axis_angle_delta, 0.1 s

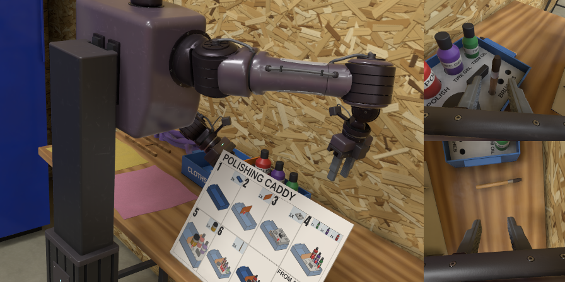R 476 -306 213, 0 19 -98, 99 -11 -2, 40. L 408 -36 116, 38 -74 -55, -89 -46 1, 40. Base. Camera -707 -1033 846, 64 66 -39, 74 -67 8

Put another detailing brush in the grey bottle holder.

right position: 0.4 0.6 -1.1; rotation: -0.16 0.17 -0.97 7.7; gripper: 3.7
left position: -1.2 1.7 1.2; rotation: 0.24 -0.63 0.74 0.7; gripper: 5.2
